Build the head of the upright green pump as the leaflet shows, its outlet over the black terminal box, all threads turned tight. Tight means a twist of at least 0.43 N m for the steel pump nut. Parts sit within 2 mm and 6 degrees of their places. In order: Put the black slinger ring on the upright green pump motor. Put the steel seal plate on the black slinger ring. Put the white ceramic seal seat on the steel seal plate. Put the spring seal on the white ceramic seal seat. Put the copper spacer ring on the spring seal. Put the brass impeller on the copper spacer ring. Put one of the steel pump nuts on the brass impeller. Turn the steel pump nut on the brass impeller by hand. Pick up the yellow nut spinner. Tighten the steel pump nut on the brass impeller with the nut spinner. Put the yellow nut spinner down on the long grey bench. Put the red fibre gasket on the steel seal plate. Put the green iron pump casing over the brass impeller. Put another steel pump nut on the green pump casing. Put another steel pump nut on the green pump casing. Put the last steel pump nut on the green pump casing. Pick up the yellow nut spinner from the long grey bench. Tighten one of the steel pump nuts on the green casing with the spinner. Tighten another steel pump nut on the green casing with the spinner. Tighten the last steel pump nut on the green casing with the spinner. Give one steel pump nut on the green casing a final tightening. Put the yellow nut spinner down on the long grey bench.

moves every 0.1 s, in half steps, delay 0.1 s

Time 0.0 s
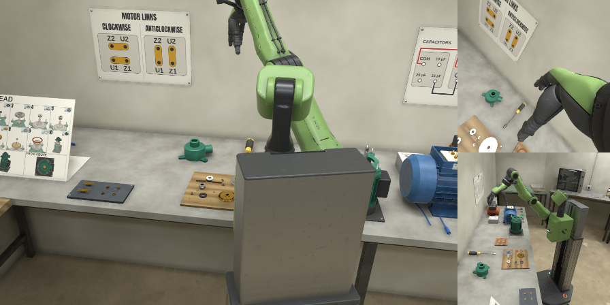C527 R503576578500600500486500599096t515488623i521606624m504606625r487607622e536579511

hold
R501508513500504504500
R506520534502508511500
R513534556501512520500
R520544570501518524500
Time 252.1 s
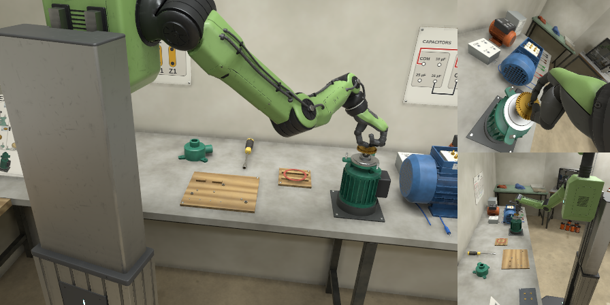C527 R608641526500600499599500484000t512536607i521553609m507545574r490541566e537592471

Rt507505497
hold
Rt504498500i499503501
Rt504497499i499506500
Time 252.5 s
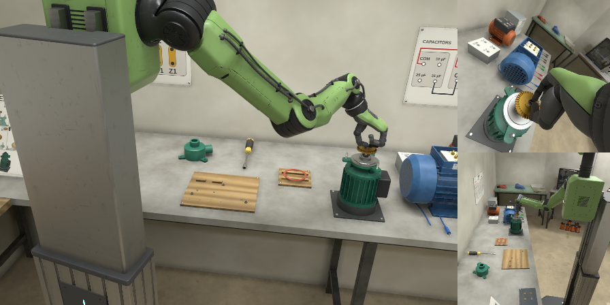C527 R608641525500600499599500484000t514536607i519553608m507545574r490541566e537592471

Rt503497499i500506500
Rt497498500i503503500
R501500498t493500500i507499500
Rt490501500i508497500
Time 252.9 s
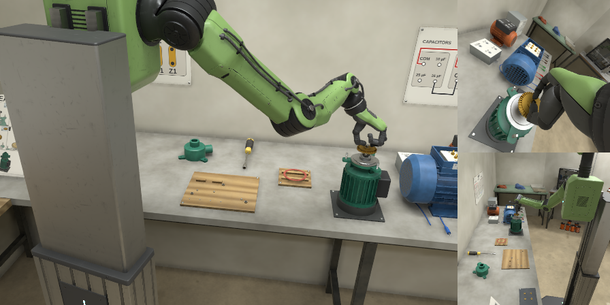C527 R608641527500600500599500484004t516533606i520559609m507545574r490541566e537592472

Rt493502500i505496500
R500500500t498504500i501495499
Rt503506499i497493498
Rt506507498i496492497
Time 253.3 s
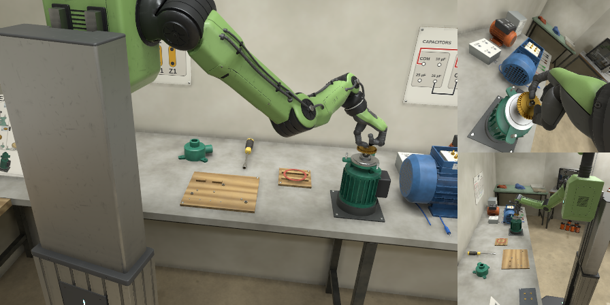C527 R608641526500600500599500484000t509537606i526552608m507545574r490541566e537592471

Rt505504499i496495498
Rt505504499
Rt505504498
Rt505505498i497495497
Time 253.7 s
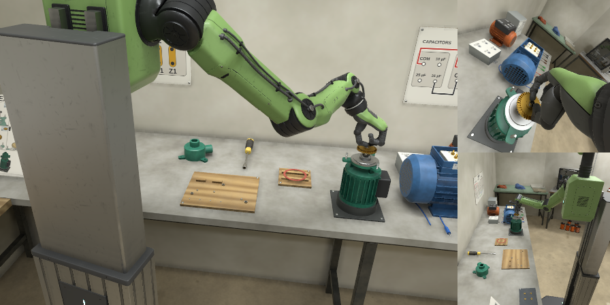C527 R608640526500600500599500484000t511536607i524553609m507545574r490541566e537592471

Rt506505497
Rt506505497i497495497
Rt506506497
Ri498495497
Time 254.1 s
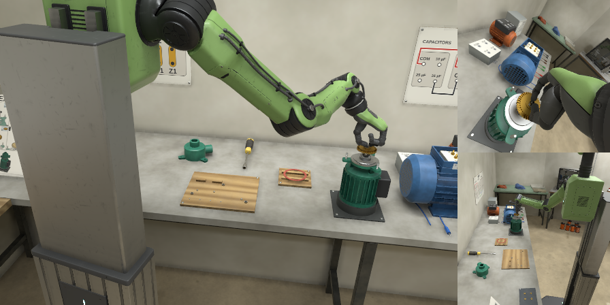C527 R608640526500600500599500484000t514535607i520554609m507545574r490541566e537592471

R499502502t505507496
Rt503500499i500502500
Rt502499498i499505500
Rt501498499i499506500
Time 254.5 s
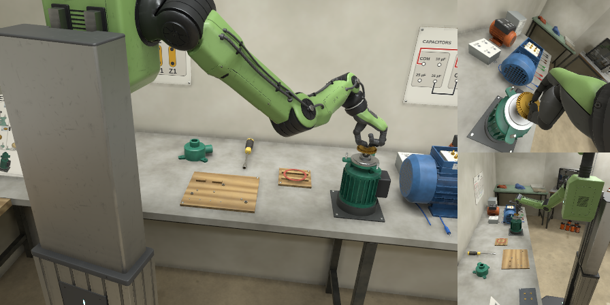C527 R608640526500600500599500484000t517534607i519554609m507545574r490541566e537592471

Rt498498499i501504500
Rt494500500i505500500
Rt491501500i508497500
R499498497t492502500i507496500
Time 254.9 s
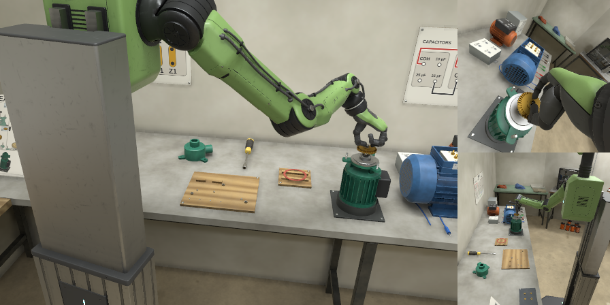C527 R608641527500600500599500484004t513533606i522559609m507545574r490541566e537592472

Rt496503500i503496500
R500500500t502505499i499494498
Rt505507499i496493498
Rt506506499i496494498
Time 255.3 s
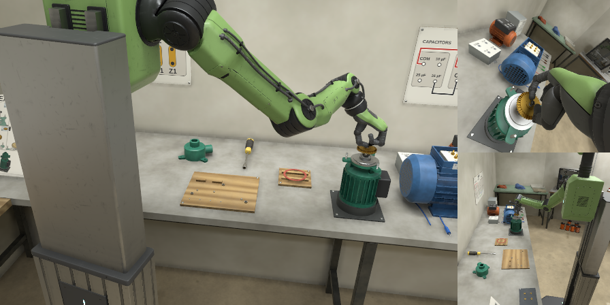C527 R608641526500600500599500484000t509537606i526552608m507545574r490541566e537592471

Rt505504499
Ri497495497
Rt506504498
R499502502i496495496
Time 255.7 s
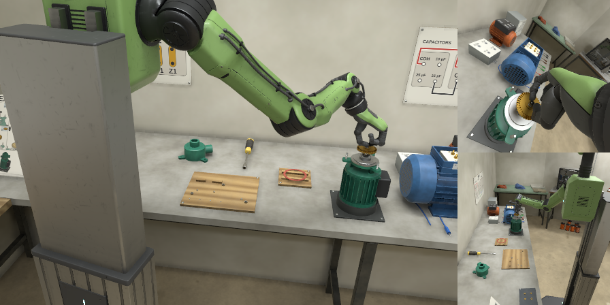C527 R608640526500600500599500484000t510537607i524553609m507545574r490541566e537592471

Rt507504497
Rt507505497i497495496
R499502502t506506497
Rt505506497i500495497
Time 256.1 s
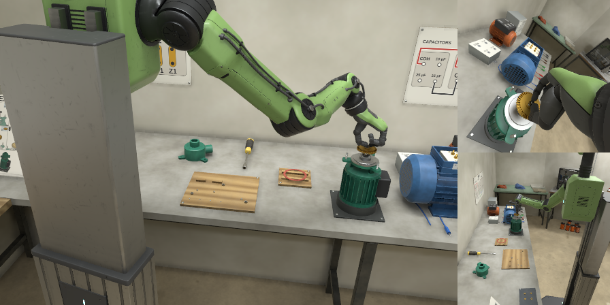C527 R608641526500600500599500484000t515535607i520554609m507545574r490541566e537592471

Rt503500499i499501500
Rt503499499i499503500
Rt502498499i499505500
Rt499498500i500504500
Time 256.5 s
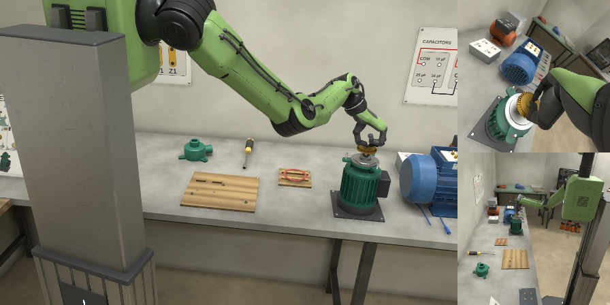C527 R608641526500600500599500484001t518534606i519556609m507545574r490541566e537592471

Rt496499500i504502500
Rt492501500i507499500
Rt491502500i508497500
R501500498t493503500i504496500
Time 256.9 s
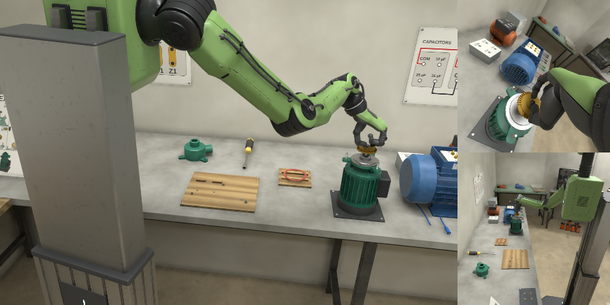C527 R608641526500600500599500484003t512533606i524558609m507545574r490541566e537592471

Rt499504500i500494499
R500500500t504506499i496493498
Rt506507498i495492497
Rt505504499i497495498
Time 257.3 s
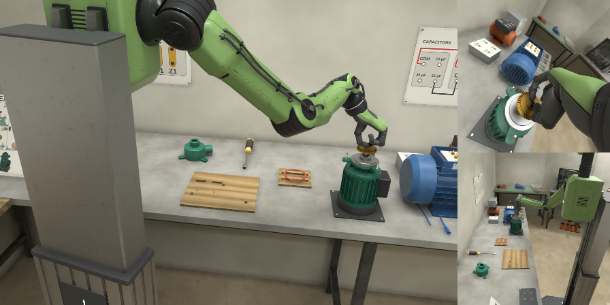C527 R608641526500600500599500484000t510537606i525552608m507545574r490541566e537592471

hold
Rt506504498i498495497
Ri497495497
Rt507503497i496496496
hold
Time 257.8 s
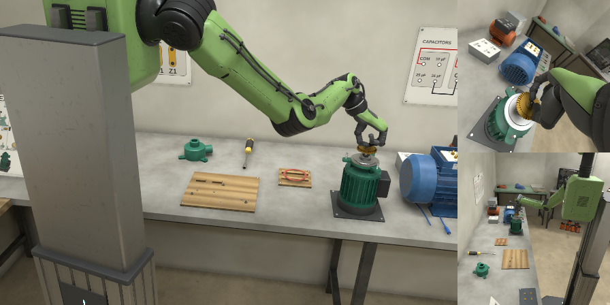C527 R608641526500600500599500484000t511537607i524553609m507545574r490541566e537592471

R497500503t507504497i497496497
Rt507505497
R497500507
Rt504498500i499503501
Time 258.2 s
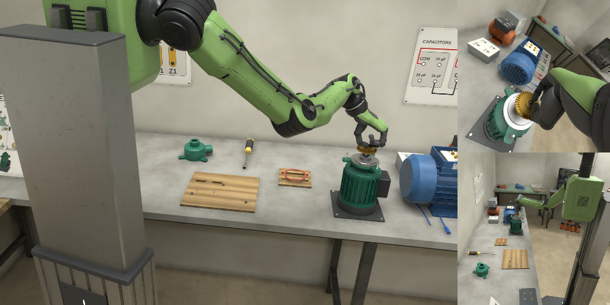C527 R608641525500600499599500484000t513536606i519553608m507545574r490541566e537592471

Rt504497500i499506501
Rt503496500i499506501
Rt499498500i502504500
Rt494500500i506500500
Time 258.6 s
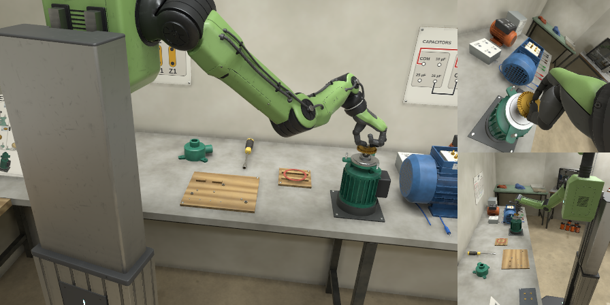C527 R608641527500600500599500484003t517533606i518558609m507545574r490541566e537592472

R501498496t491502500i508497500
Rt492502500i506496500
Rt497503500i502495500
Rt503506499i498494498
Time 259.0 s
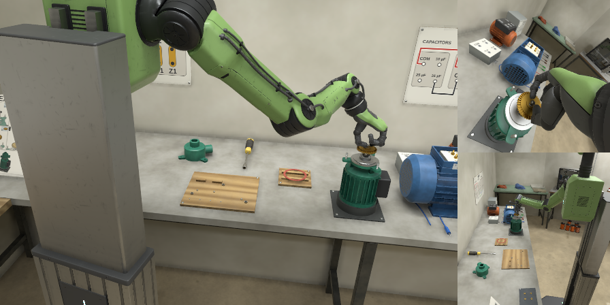C527 R608641526500600500599500484002t508534606i526556609m507545574r490541566e537592471

Rt506508498i496492497
Rt506505499i496494498
hold
Rt505504498
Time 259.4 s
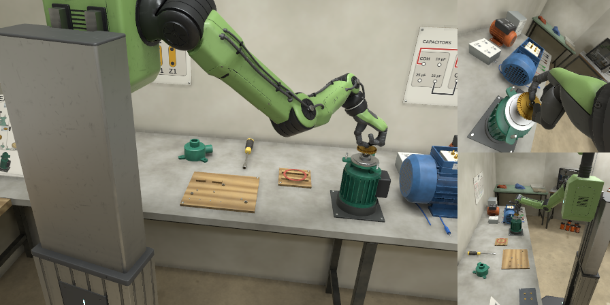C527 R608641526500600500599500484000t510537607i525552609m507545574r490541566e537592471

Rt505505497i497495496
Rt506505497
R497502501i497496496
Rt506506497i497496497
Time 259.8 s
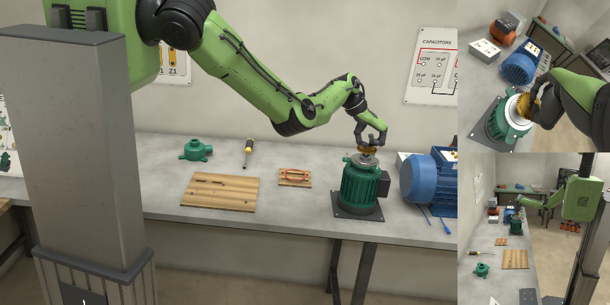C527 R608641526500600500599500484000t512535607i523553609m507545574r490541566e537592471

R499500502t506506496
hold
Rt503500499i499501500
Rt502499499i499503500
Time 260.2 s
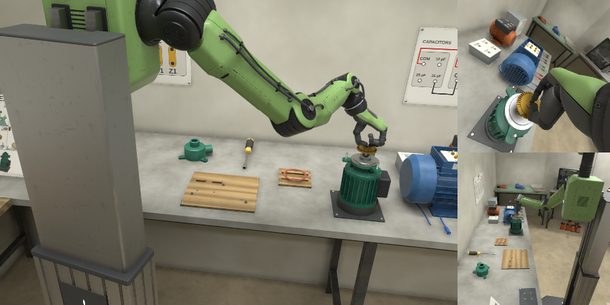C527 R608641526500600500599500484000t516535607i519554609m507545574r490541566e537592471

Rt501498499i499505500
Rt499498500i501504500
Rt495499500i505501500
R501500498t492501500i508498500
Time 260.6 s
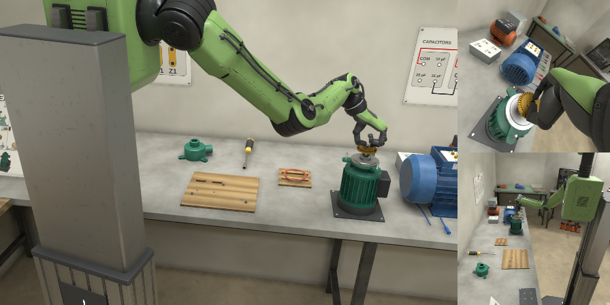C527 R608641527500600500599500484004t518533606i519559609m507545574r490541566e537592471

Rt491502500i507497500
Rt494503500i503496499
Rt500505500i499494499
Rt505507499i496492498
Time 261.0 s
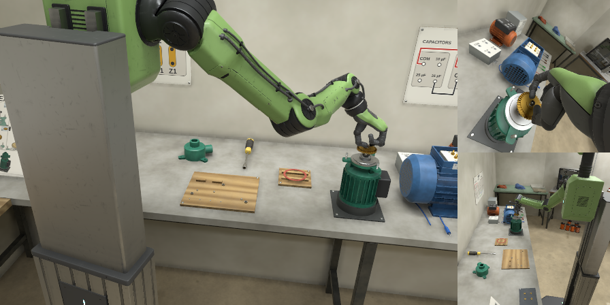C527 R608641526500600500599500484001t508534606i527556609m507545574r490541566e537592471

Rt506507498i496493497
Rt505504499i496495498
R498500499t505504498
Ri497495497
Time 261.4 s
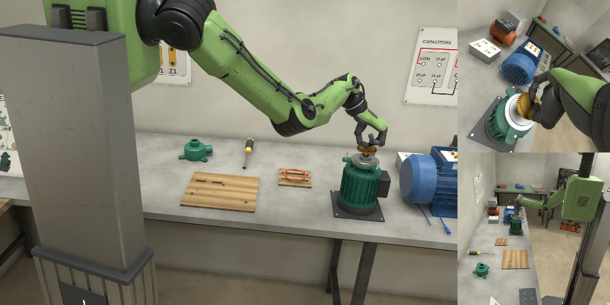C527 R608641526500600500599500484000t510537607i525552609m507545574r490541566e537592471

R497502501i498495497
Rt505504497
Rt506504497
Ri498496497
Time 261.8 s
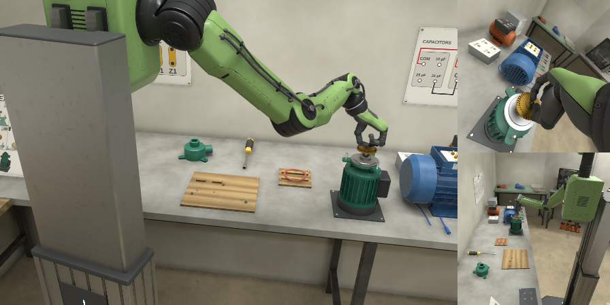C527 R608641526500600500599500484000t511537607i523553609m507545574r490541566e537592471

R497500503
hold
Rt501498500i501502500
Rt500497500i502505500
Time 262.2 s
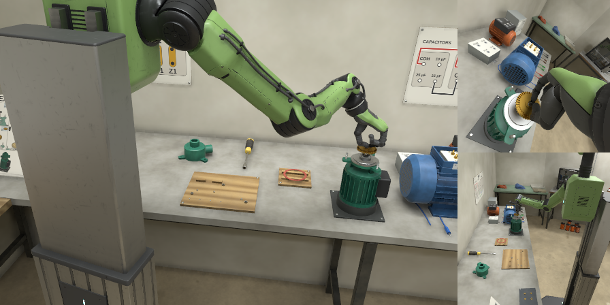C527 R608641526500600499599500484000t512537606i521553609m507545574r490541566e537592471

Ri503505500
Rt498498500i503502500
Rt497500500i504499500
R501500496t495501500i503498500
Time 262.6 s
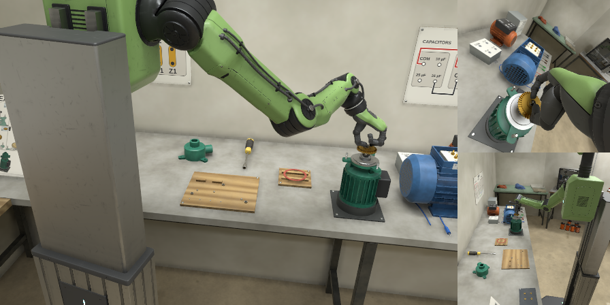C527 R608641527500600500599500484003t511534606i525558609m507545574r490541566e537592471

Rt497502500i502497500
R500500500t500503499i499496499
Rt504505499i496494498
Rt506507498i495493497
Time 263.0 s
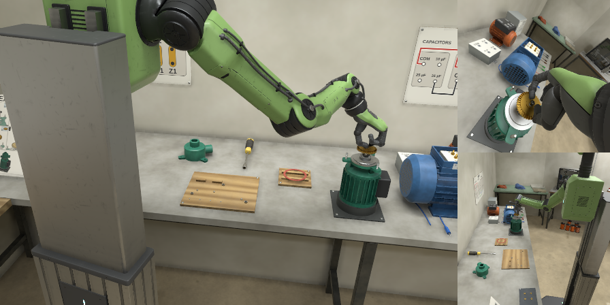C527 R608641526500600500599500484000t508536606i526553608m507545574r490541566e537592471

Rt505504499
Rt505504499i497495498
hold
hold
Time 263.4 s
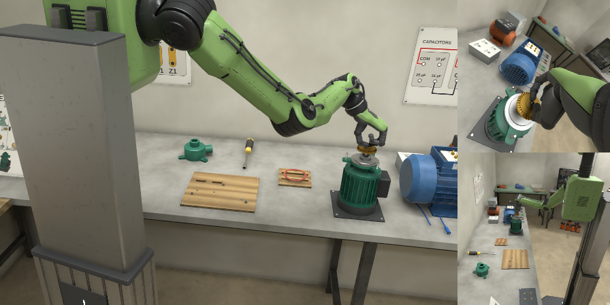C527 R608641526500600500599500484000t510537607i524553609m507545574r490541566e537592471

hold
R497502501t505504498
Ri499495497
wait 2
Rt503505498
Rt501501499i500499498
Rt498498499i502502499
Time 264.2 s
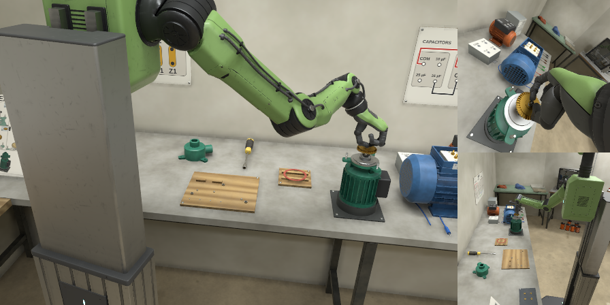C527 R608641526500600500599500484000t511537607i524553609m507545574r490541566e537592471

Rt498497500i502503500
Rt500497500i500504500
Rt504497500i497504500
R501498498t506498500i494503500
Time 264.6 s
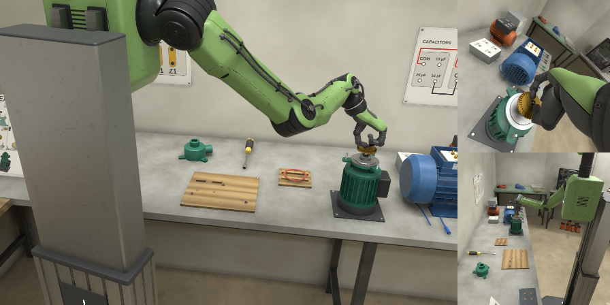C527 R608641527500600500599500484001t510535606i525557608m507545574r490541566e537592471

Rt506498500
Rt499500500i500501500
Rt502499500i498503499m499499500r500499500
hold
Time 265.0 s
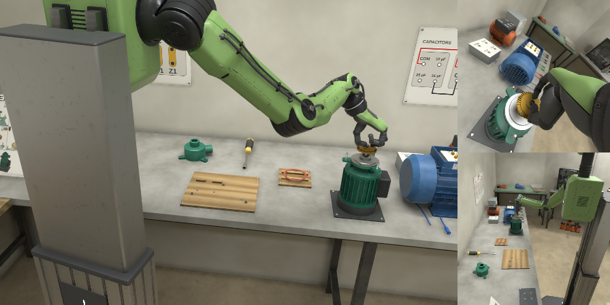C527 R608641526500600500599500484004t514533606i521559608m507545574r490541566e537592471

Rt503496501i497505500
hold
Ri499503500
Rt500499500
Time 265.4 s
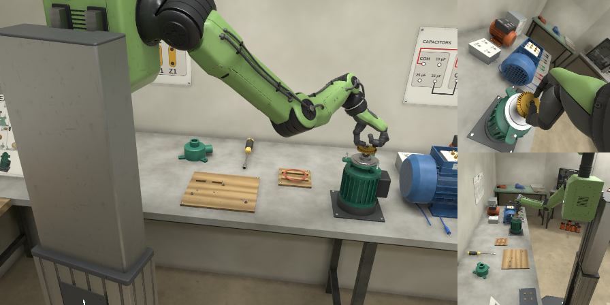C527 R608641526500600500599500484010t517529607i518565608m506544574r490541566e537592471

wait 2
R500476500503506499500
R503454497503514497500
R510446491509522493500
R515452484515526489500
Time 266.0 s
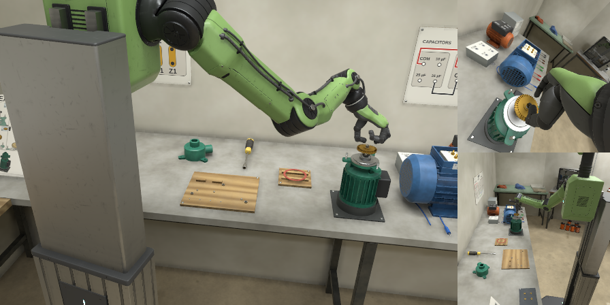C527 R608636526501600501598499480010t517529607i518565608m506544574r490541566e538591471

R518456481516528487500
R516458480518526486500
R516458480518526486500
R513458482518526486500
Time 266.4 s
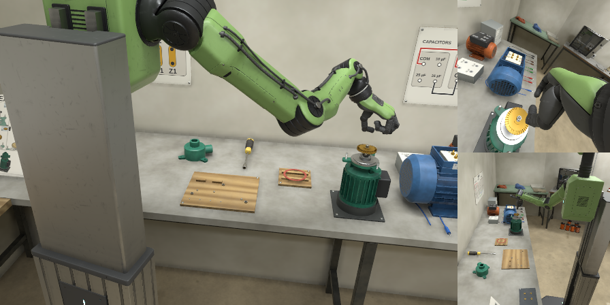C527 R612627523511599511592494461010t517529607i518565608m506544574r490541566e540589466

R512458481519526484500
R511458483521524484500
R509456482521524484500
R509454482521524484500
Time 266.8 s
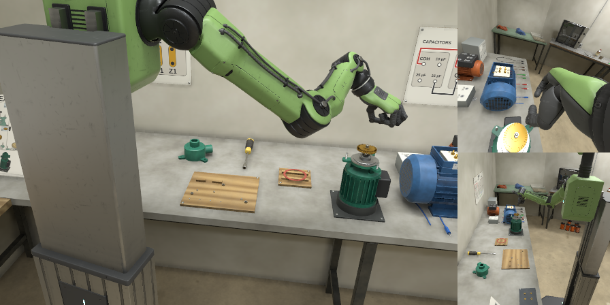C527 R615618520525594522582491444010t517529607i518565608m506544574r490541566e543587461

R506454483521522484500
R503458486521520484500
R501472492514512490500
hold
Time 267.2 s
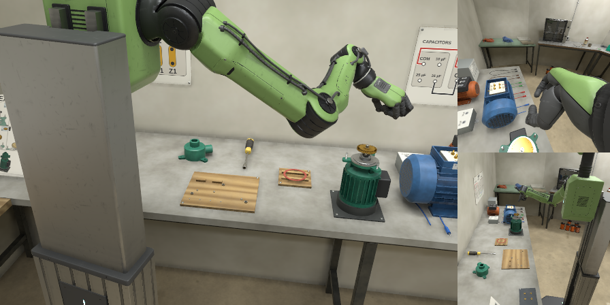C527 R617608517540586531571493430010t517529607i518565608m506544574r490541566e545585456

hold
R500502500500500500500
hold
hold
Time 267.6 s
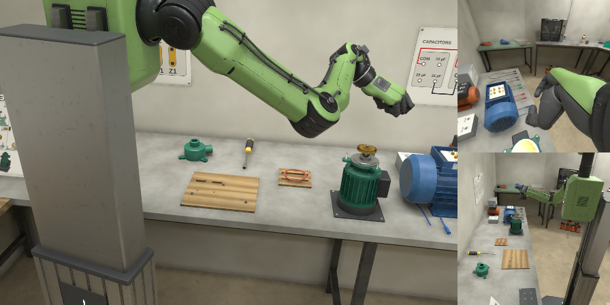C527 R618607516542585532569493428010t517529607i518565608m506544574r490541566e545584455

hold
Rt501497504i499504506
Rt500487513i497516515
Rt502471517i497531516
Rt501468512i499533508
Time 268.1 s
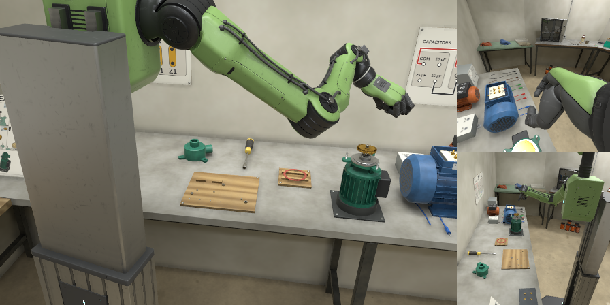C527 R618607516542585532569493428018t518525612i516572616m506544574r490541566e545584455

Rt498473503
Rt496486499i501509499
Rt497493499
hold
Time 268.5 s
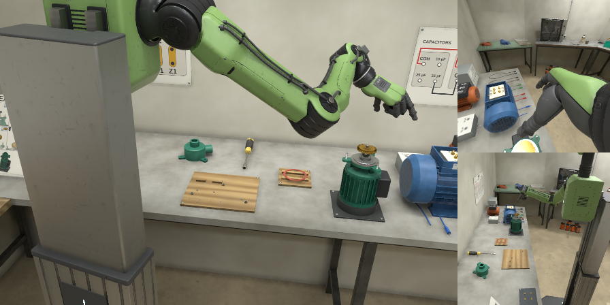C527 R618607516542585532569493428069t516490624i515605624m506544574r490541566e545584455

B500500501
B500500506
B500500515
B500500527
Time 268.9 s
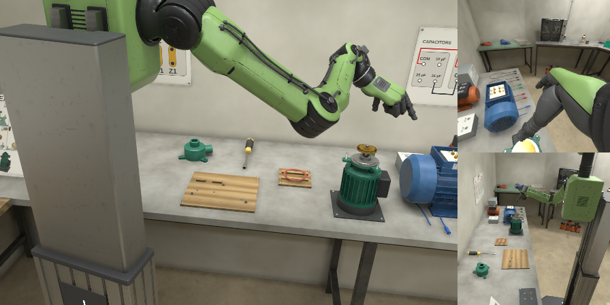C527 R617607517542585532570493429071t515488623i515604624m506544574r490541566e545584455

R499498504 B500500539
R498498506 B500500549
B500500557
R497500501 B500500565
